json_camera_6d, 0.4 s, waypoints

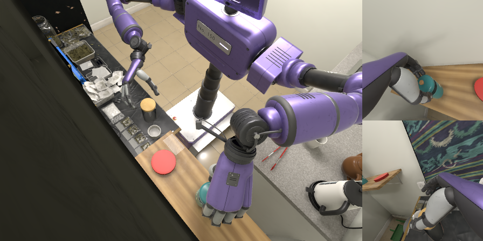R -220 -132 1201, 48 84 25, -77 54 -35, 137, tips 27 0 218, 37 163 220, 7 163 220, -22 164 213, -47 162 189. L 111 275 743, -6 44 89, 20 -87 45, 81, tips 26 -28 218, 37 -136 219, 7 -136 219, -22 -129 213, -48 -133 191. Camera 1290, 6 -45 -89
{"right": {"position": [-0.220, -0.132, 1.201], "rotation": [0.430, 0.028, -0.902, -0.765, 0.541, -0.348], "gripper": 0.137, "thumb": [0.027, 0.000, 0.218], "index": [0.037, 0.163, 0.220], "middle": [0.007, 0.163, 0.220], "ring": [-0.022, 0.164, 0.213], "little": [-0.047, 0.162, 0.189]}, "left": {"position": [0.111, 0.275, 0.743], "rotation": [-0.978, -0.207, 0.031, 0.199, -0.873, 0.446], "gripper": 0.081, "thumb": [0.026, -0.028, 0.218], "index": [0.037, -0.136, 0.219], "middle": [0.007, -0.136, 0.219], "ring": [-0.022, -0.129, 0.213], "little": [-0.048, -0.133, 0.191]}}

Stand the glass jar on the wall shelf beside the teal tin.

{"right": {"position": [-0.255, -0.169, 1.263], "rotation": [0.419, 0.041, -0.907, -0.772, 0.542, -0.332], "gripper": 0.137, "thumb": [0.027, 0.000, 0.218], "index": [0.037, 0.164, 0.220], "middle": [0.007, 0.164, 0.220], "ring": [-0.022, 0.164, 0.213], "little": [-0.048, 0.166, 0.187]}, "left": {"position": [0.111, 0.275, 0.743], "rotation": [-0.978, -0.207, 0.030, 0.198, -0.872, 0.448], "gripper": 0.067, "thumb": [0.027, -0.056, 0.214], "index": [0.036, -0.119, 0.217], "middle": [0.007, -0.126, 0.217], "ring": [-0.022, -0.130, 0.213], "little": [-0.048, -0.133, 0.191]}}
